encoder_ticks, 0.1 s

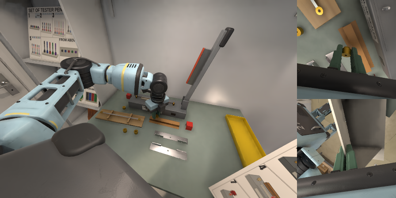R joints 154 65 -111 107 -40 107 -8, 353 -311 281, -41 28 -87, 72 -49 -50, 3. L joints 121 47 -103 107 90 -82 -51, 495 240 67, 3 3 -100, 94 -34 2, 19. Torso joints 426. Base. Head 37 39. Camera 173 51 486, 62 46 -63, 60 -80 0
3801,2791,790,3264,1592,3263,1956,3,3428,2586,877,3260,3067,1118,1467,19,426,0,0,2048,2466,2492

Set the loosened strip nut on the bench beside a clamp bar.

3807,2790,793,3262,1598,3268,1959,0,3374,2727,904,3308,3181,1271,1510,0,423,0,0,2048,2465,2491
